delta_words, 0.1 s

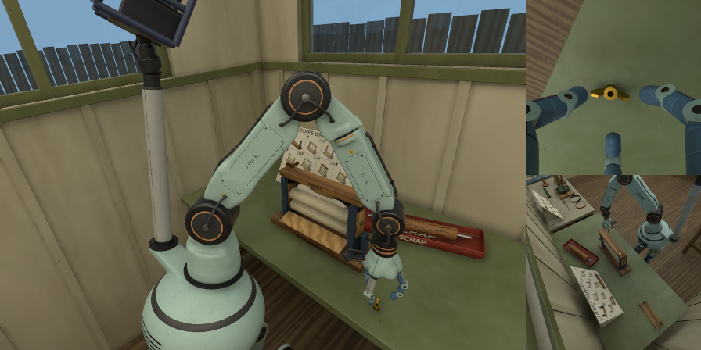R 264 681 581, 0 100 0, 72 1 69, 59, tips 0 -37 147, 33 19 147, -33 18 146. Base. Camera 740, -4 45 89, 100 8 0

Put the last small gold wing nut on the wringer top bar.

R down 9 near 2 cw 5 close 1t500500500i500500500m500500500 B500500500
